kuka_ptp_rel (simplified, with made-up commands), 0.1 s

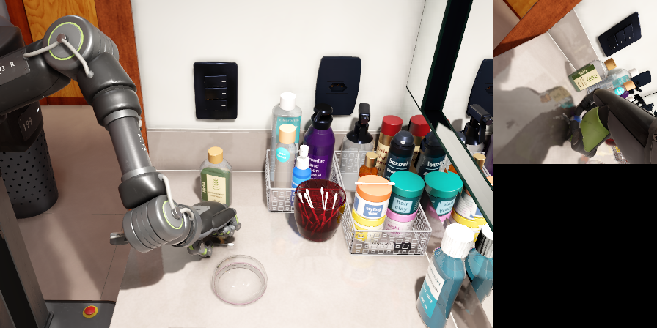R joints 119 -9 -47 95 -80 87 26, 505 -234 3, 31 10 -95, 32 93 20, 5, tips 18 36 97, 21 65 97, 6 50 71, -12 46 64, -26 44 58. Torso joints 779. Camera 552 -874 630, 1 82 -58, 100 0 1

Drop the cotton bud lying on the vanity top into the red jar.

PTP_REL {A1 0.05, A2 -0.09, A3 0.05, A4 0.10, A5 0.03, A6 -0.03, A7 0.00}
GRIP(5.4)
